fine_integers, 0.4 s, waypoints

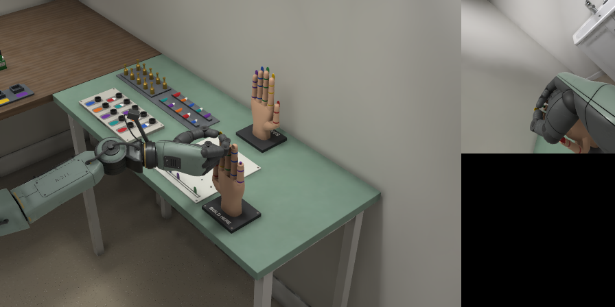R 624 23 221, 94 33 -2, 33 -94 -4, 0, tips 22 42 129, 25 67 131, 8 53 78, -13 51 69. Base. Camera 159 -1067 1066, 32 73 -60, 91 -41 0
62392,2265,22109,-20511,-3090,-19895,0,2203,4190,12875,2456,6714,13088,794,5336,7796,-1347,5090,6939,0,0,0

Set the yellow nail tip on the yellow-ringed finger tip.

62397,2265,21925,-20512,-3090,-19894,0,2248,4571,12692,2554,6395,12893,793,5338,7789,-1346,5099,6941,20,0,2
